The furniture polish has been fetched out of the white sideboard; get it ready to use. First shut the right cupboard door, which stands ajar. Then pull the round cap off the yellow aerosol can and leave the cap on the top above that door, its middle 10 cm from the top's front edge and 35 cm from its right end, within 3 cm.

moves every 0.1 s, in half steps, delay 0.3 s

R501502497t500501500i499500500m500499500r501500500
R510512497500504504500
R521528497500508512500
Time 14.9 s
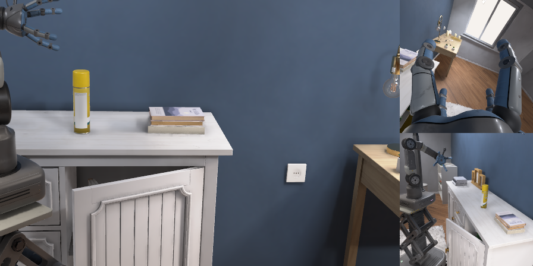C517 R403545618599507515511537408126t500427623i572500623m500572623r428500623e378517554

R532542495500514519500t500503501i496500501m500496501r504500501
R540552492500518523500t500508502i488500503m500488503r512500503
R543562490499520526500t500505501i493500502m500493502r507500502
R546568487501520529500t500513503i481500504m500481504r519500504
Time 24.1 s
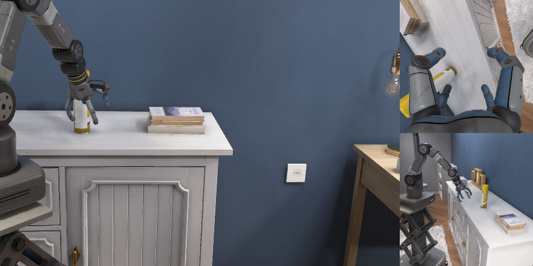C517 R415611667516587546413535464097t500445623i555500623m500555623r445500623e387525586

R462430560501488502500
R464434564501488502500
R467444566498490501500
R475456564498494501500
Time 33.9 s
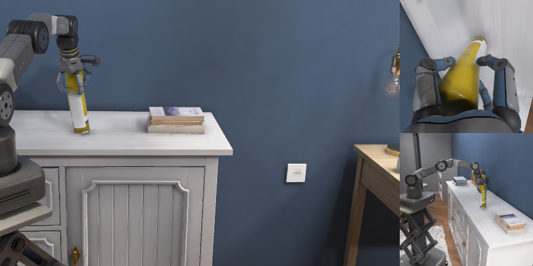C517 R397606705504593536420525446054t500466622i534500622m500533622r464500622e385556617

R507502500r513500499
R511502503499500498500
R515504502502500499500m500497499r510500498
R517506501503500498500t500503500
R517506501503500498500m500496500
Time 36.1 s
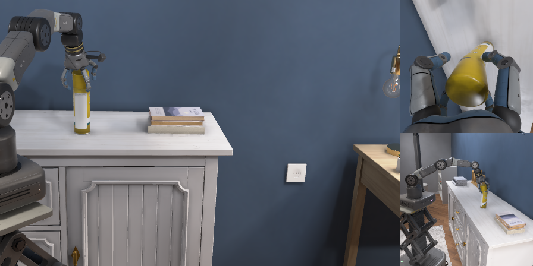C517 R402600707507589546421533449078t500454623i545500623m500545623r455500623e386550614

hold
hold
R499500491509500499500t500501500i499500500m500499500r501500500
R499498487516500500500t500505500i494500500m500494500r506500500
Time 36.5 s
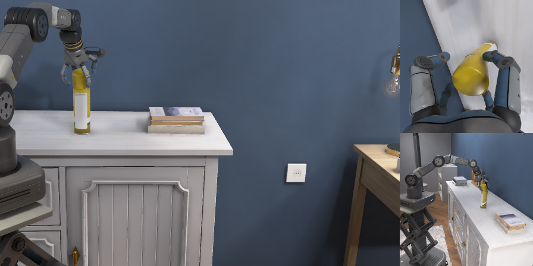C517 R402598707507587549421535450078t500454623i546500623m500546623r454500623e386547612

R501498483519500500500t500503500i497500500m500497500r503500500
R502500485521500499500t500504500i494500500m500494500r506500500
R501502486519500500500t500500501i499500500m500499500r501500500
R501502486516500500500t500504500i494500499m500494499r506500499
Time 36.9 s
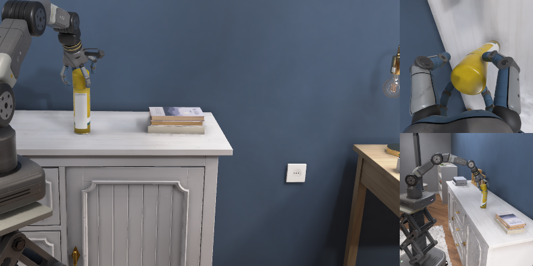C517 R402597705508582557421540454072t500457623i543500623m500542623r457500623e386541606

R501500490512500500500t500501500i501500500m500501500r499500500
Ri501500500
Rt500499500
Rt500505500i495500500m500495500r505500500
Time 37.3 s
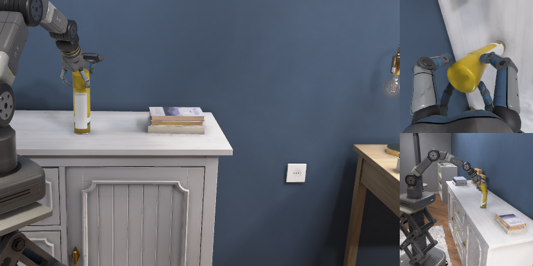C517 R402597704508574567421546459066t500459623i539500623m500539622r461500623e385535601

Rt500505500i495500500m500495500r505500500
Ri495500500
Rt500505500i495500500m500495500r505500500
Rt500505500i495500500m500495500r505500500
Rt500499500i495500500m500500501r505500500
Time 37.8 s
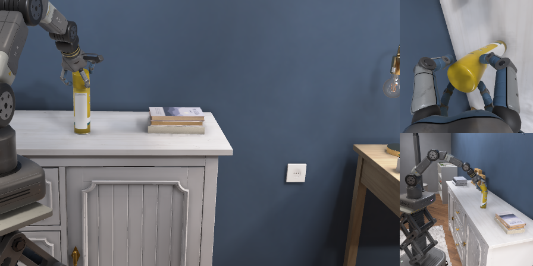C517 R402597704508574567421546459061t500463623i537500623m500537623r462500623e385535601

Rt500501500i498500500m500498500r501500500
Rt500504499i494500499m500494499r505500499
R501500497r504500499
R501488497r505500499
R501474495
R500464493
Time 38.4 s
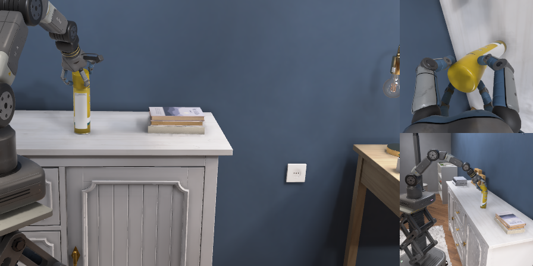C517 R402597704508574567421546459058t500465623i535500624m500536623r465500623e385535601

R499460491
R500460493
R501464495
R501480495
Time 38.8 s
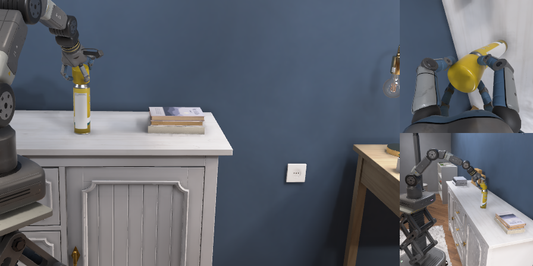C517 R402591703508574567421546459057t500465623i535500624m500536623r466500623e385533599

hold
hold
R501500497
R504500495500502500500
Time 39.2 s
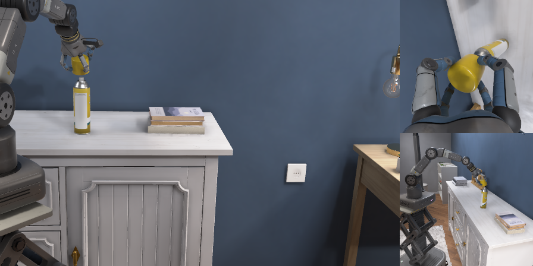C517 R402585702508574567421546459057t500465623i535500624m500536623r466500623e385532598

R523496491497504499500
R547494488496504500500
R567504483492508502500
R578520481488512503500
R578548481485514502500
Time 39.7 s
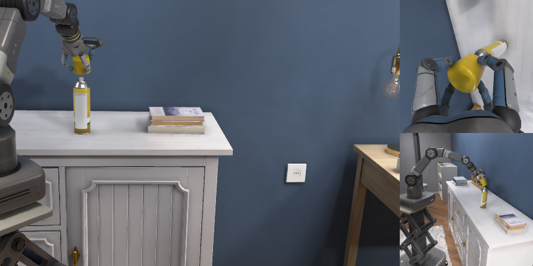C517 R405584702509575565420545460057t500465623i535500624m500536623r466500623e387533598

R571570483485516502500
R567578483485518502500
R567580483483518503500
R563582485483516503500
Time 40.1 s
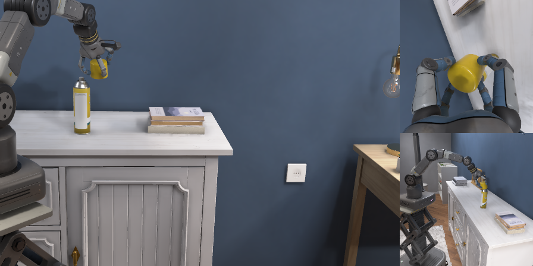C517 R422591698513581557416540463057t500465623i535500624m500536623r466500623e393538602

R559584486485514502500
R548586487489512502500
R535584488493508500500
R519574493496506500500
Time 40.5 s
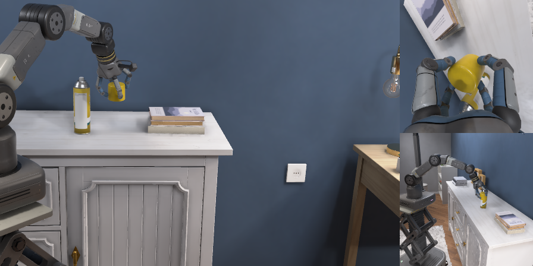C517 R436609695517588544411533469057t500465623i535500624m500536623r466500623e400549609

R507564496
R501554497
R500544496
R498532497
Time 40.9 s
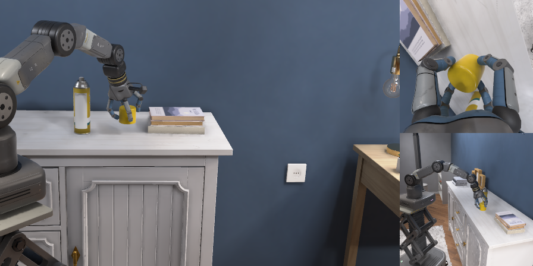C517 R443627693519590538409530473057t500465623i535500624m500536623r466500623e404558612

R498526497
R501522497
R501518497
R501514497
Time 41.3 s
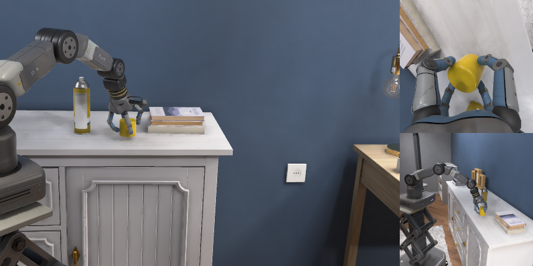C517 R443635693519590538409530473057t500465623i535500624m500536623r466500623e404561613

R501510497
R501508497
hold
hold
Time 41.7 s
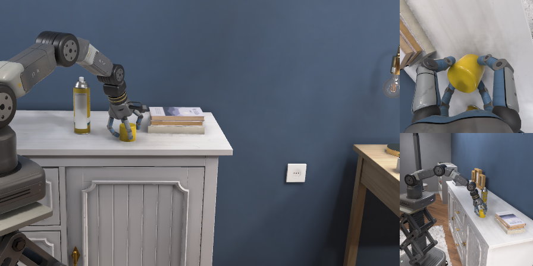C517 R443639693519590539409531473057t500465623i534500623m500535623r466500623e405562614

R500502496t500502500i496500499m500496499r504500499
R500496496t500501500i499500500m500499500r501500500
R499482491t500499500i501500500m500501500r499500500
R497464488
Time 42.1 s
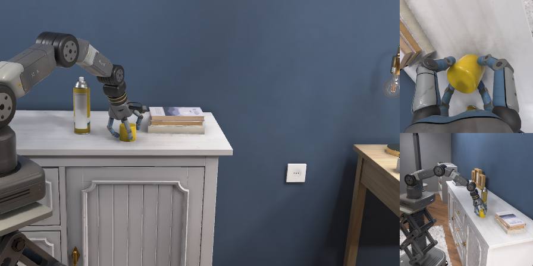C517 R443639693519590538409531473057t500465623i534500623m500535623r465500623e405562614

R493448485t500497500i503500500m500503500r497500500
R490438480t500499500i501500500m500501500r499500500
R488430472t500492500i508500500m500508500r492500500
R486426464t500490500i511500500m500510500r489500500
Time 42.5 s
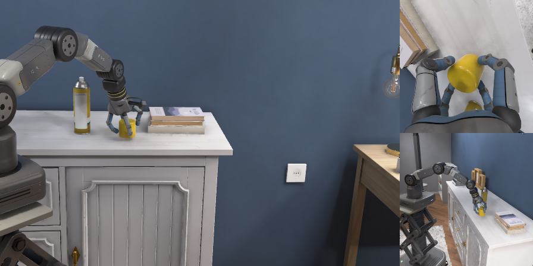C517 R442631691519590539409531473060t500464623i536500623m500537623r464500623e404556612

R484428461
R484434461
R485446467t500498500
R489458474
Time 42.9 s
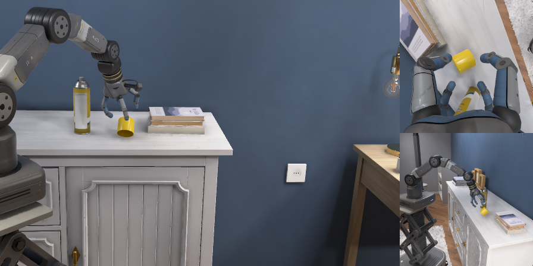C517 R438615685519590539409531473077t500455623i545500624m500545623r455500623e400543604

R494476483t500499500
hold
hold
hold
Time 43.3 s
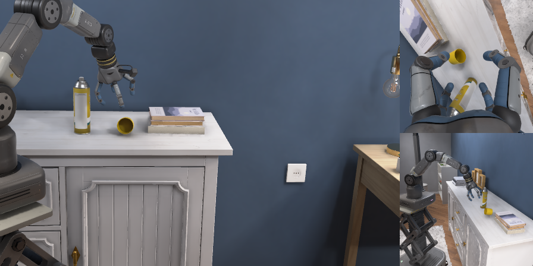C517 R436606679519590539409531473081t500453623i547500623m500547623r453500623e397536598

hold
hold
R502510520503494498500t500498500i502500500m500502500r498500500
R505520544507488496500t500496500i504500500m500504500r496500500
R507526561511484496500
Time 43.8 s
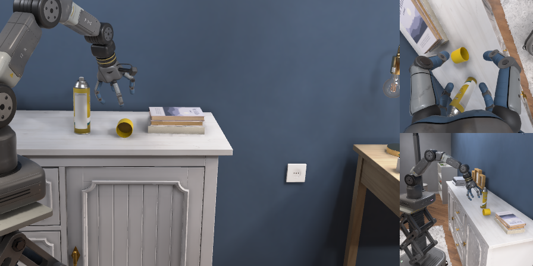C517 R436606679519590538409531473081t500452623i547500623m500547623r453500623e397536598

R508530572513480495500t500495500i506500500m500506500r495500500
R510538578515476493500r496500500
R511544580515474493500
R509548569516478495500
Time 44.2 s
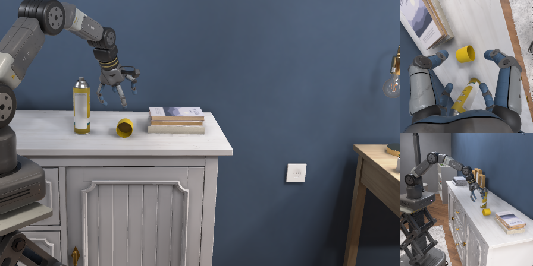C517 R437610690517588545413535466088t500449623i550500623m500550623r449500623e400545606

R507548554514480496500
R505542539511484496500
R504534526508490498500
R503518512
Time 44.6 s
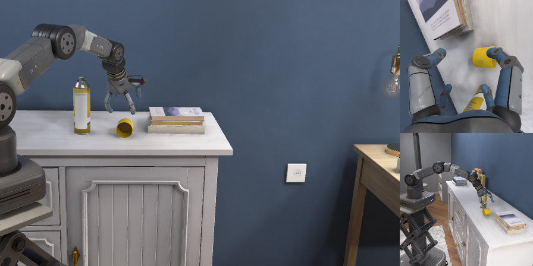C517 R439620707512582556421542455094t500446623i554500623m500554623r446500623e404564615

R501506502502498499500
hold
hold
R499516498503500501500
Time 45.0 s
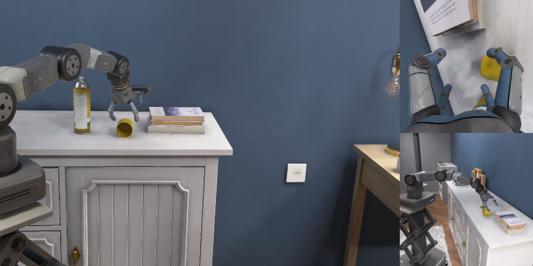C517 R440625713509579560425545452095t500446623i554500623m500554623r446500623e405573617

R498532501i499500500m500499500
R498540501503500501500
R500540500t500501500r501500500
R501534497
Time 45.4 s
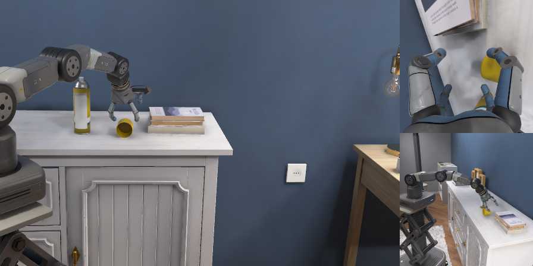C517 R440628713509579561426546452095t500446623i554500623m500554623r446500623e406575617

R500528496
R499516494t500501500i499500500m500499500r501500500
R500506496t500504500i496500500m500496500r504500500
R501502495t500504500r505500500
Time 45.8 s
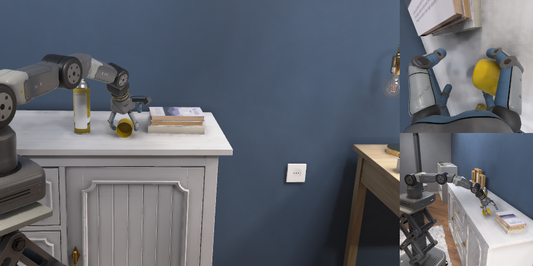C517 R440636714509578562425546452093t500447623i554500623m500553623r447500623e406579618

R500504493t500504500i496500500m500496500
Ri496500500m500495500r504500500
R499502494t500502500i495500500m500495500r505500500
Rm500495500
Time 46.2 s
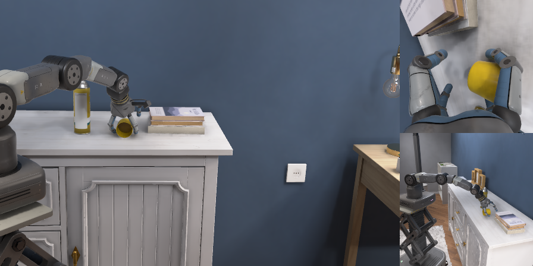C517 R439637713509578562425546452087t500450623i551500623m500551623r450500623e406578618

R501502495t500499500i498500500m500498500r502500500
Rt500499500i498500500m500498500r502500500
Rt500501500
Rt500501500i498500500m500498500r502500500
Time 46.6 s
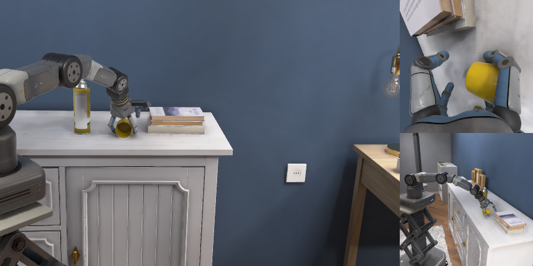C517 R439638713509578562426547452080t500452623i546500623m500546623r455500623e406577617

Rt500504500i499500500m500499500r501500500
Rt500501500i498500500m500498500r502500500
R500498496498500501500t500501500
R501494495496500500500t500502500i500500499m500501500r499500500
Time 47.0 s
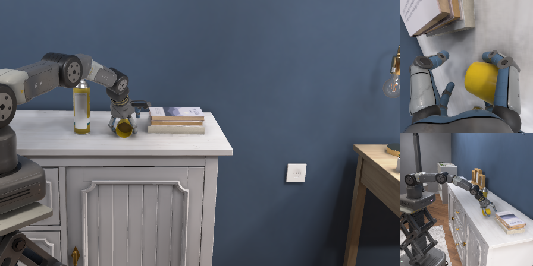C517 R439638712509578562425546452079t500452623i545500623m500544623r456500623e406577617

R504490495i501500500m500501500r499500500
R507488496i501500500
R509486495
R509486495
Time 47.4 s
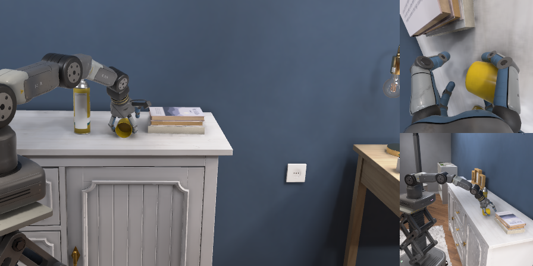C517 R440637712509579560425545451076t500455623i544500623m500544623r457500623e406578617

R508486493498500501500
R507488489
R506492487496500500500
R502494485493502500500
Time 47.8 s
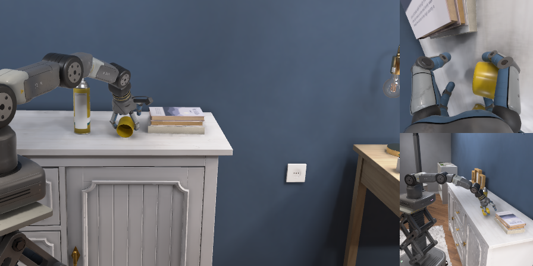C517 R441634712509580560425545451075t500456623i545500623m500544623r456500623e407577617

R500498484493502500500
R499498482493500500500
R499500482492500502500
R500502484492500502500
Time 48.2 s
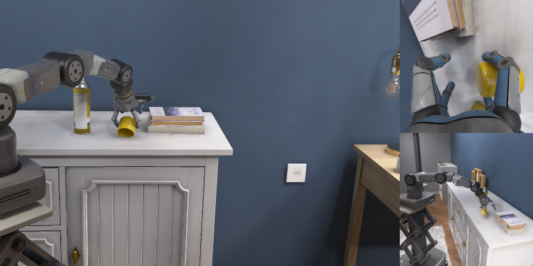C517 R442632709509582556425543450075t500456623i545500623m500544623r456500623e407575617

R499504487493500500500
R499504487496500500500
hold
hold
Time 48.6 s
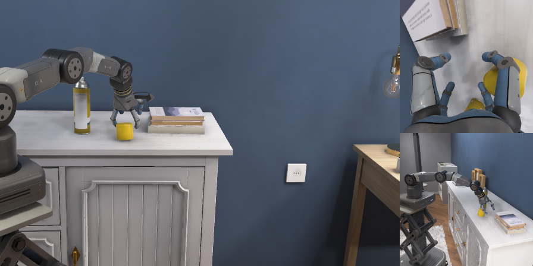C517 R442632706508585552424539447075t500456623i545500623m500544623r456500623e407574616

hold
R500482496500504500500t500498500i501500500m500502500r498500500
R499462491498510501500t500496500i504500500m500504500r495500500
R499450479498516501500
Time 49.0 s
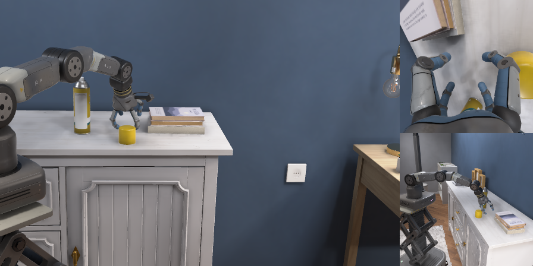C517 R442632705508586550424538447075t500456623i545500623m500544623r456500623e407573616

R499450468499520503500t500496500i504500500m500504500r496500500
R500466453498522504500t500498500
R501486439497524502500t500498500i502500500m500502500r498500500
R501498432497526502500
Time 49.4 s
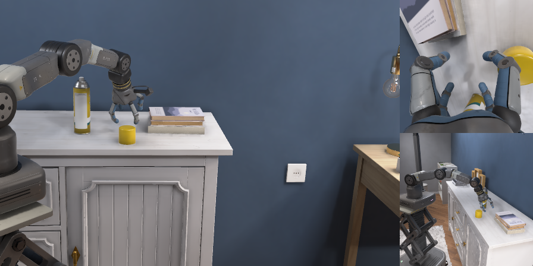C517 R442624703512586549420537454082t500452623i548500623m500547623r452500623e405562614

R502508433498526504500t500502500i498500500m500499500r502500500
R502532450498518504500t500505500i494500500m500494500r506500500
R503552470497512502500t500503500i497500500m500497500r503500500
R503560489t500504500i495500500m500494500r505500500
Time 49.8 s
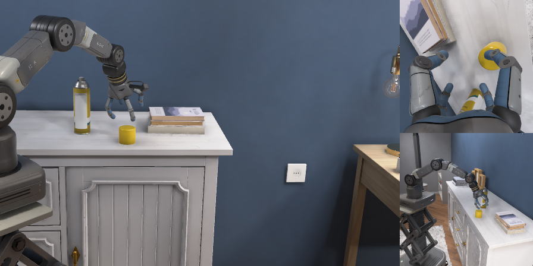C517 R442621690519588544411535469086t500450623i550500623m500549623r451500623e402547607

R501560497t500499500i499500500m500499500r501500500
R502550499t500504499i494500499m500494499r506500499
R502536499t500501500i501500500m500501500r499500500
R502518499i501500500m500501500r499500500
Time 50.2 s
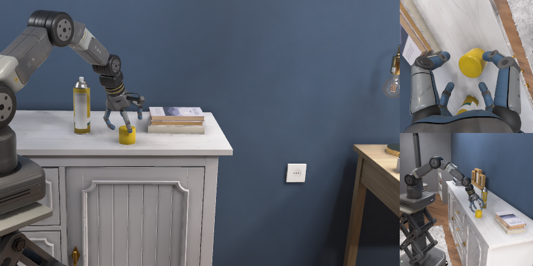C517 R442632685521589541409533476077t500455623i545500623m500545623r455500623e403551608

Rt500499500
Rt500499500
hold
R501502497t500505500i495500500m500495500r505500500
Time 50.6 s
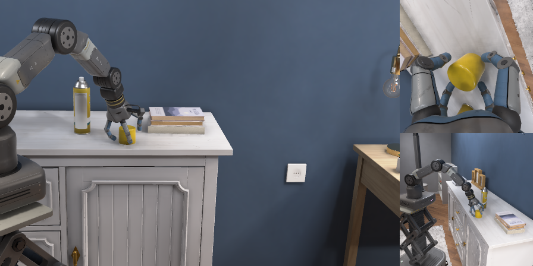C517 R443638685521589541409533476076t500455623i545500623m500544623r455500623e404553610

hold
Rt500505500i495500500m500495500r505500500
Rt500505500i495500500m500495500r505500500
Rt500505500i495500500m500495500r505500500
Rt500505500i495500500m500495500r505500500
Rt500505500i495500500m500495500r505500500
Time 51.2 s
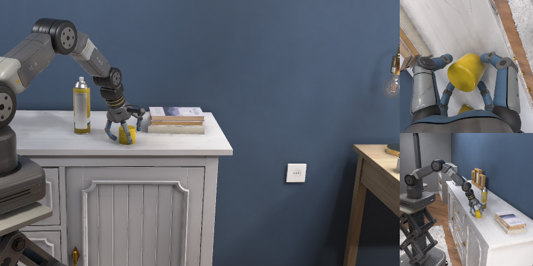C517 R443638685521589541409533476067t500460623i540500623m500540623r460500623e404553610

Rt500500501i495500500m500499500r505500500
Rt500501500i499500500m500499500r501500500
Rt500504499i495500499m500493499r505500499
hold
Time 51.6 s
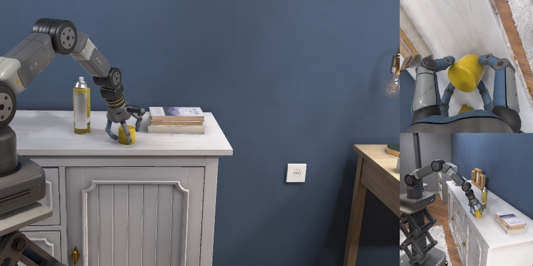C517 R443638685521589541409533476058t500465623i536500623m500536624r465500623e404553610

R499496498
R499492503i495500499
R498492513
R499494522m500495499
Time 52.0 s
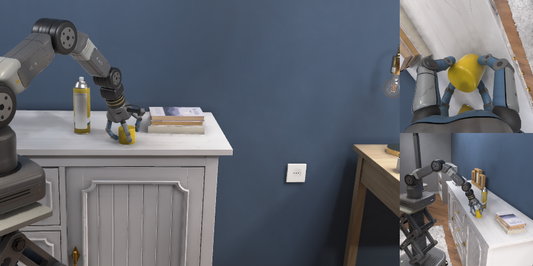C517 R443638685521589541409533476057t500465623i535500623m500535624r465500623e404553610

R499500526
R498504527
R497508518
R498508508
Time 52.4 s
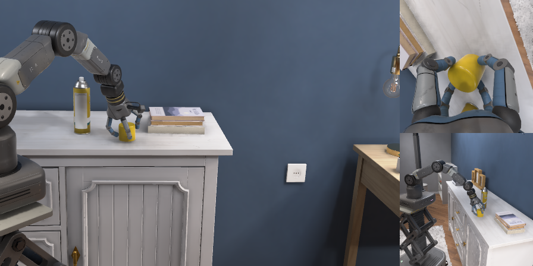C517 R443637690521589541409533476057t500465623i535500623m500535624r465500623e404556612

R501506502
R501506497
hold
hold
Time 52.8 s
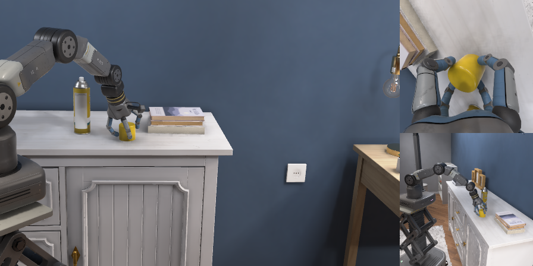C517 R442638693521589541409533476057t500465623i535500623m500535624r465500623e404560613

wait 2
R501500497
Rt500502499i496500499m500496499r504500499
Rt500501500i499500500m500499500r501500500
Rt500499500i501500500m500501500r499500500
Rt500497500i503500500m500503500r496500500
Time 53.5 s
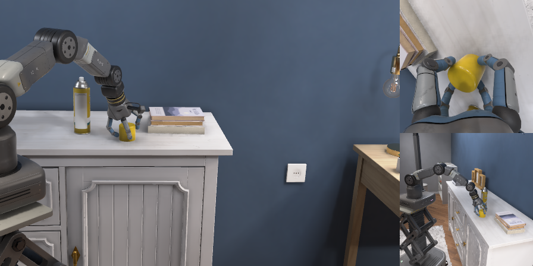C517 R442638693521589541409533476057t500465623i535500623m500535624r465500623e404560613

Rt500495500i505500500m500505500r495500500
Rt500490500i510500500m500510500r490500500
Rt500492500i508500500m500508500r492500500
Rt500495500
Ri502500500m500502500r498500500
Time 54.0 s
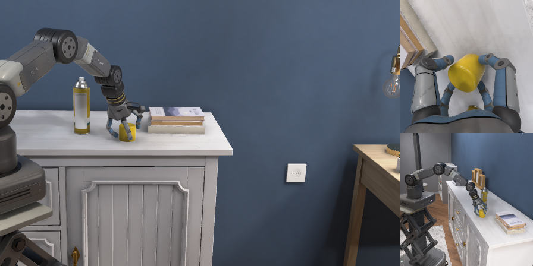C517 R442638693521589541409533476067t500460623i540500623m500540624r460500623e404560613

hold
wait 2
R500482496t500499500i501500500r499500500
R499462494t500497500i503500500m500503500r497500500
R497446490
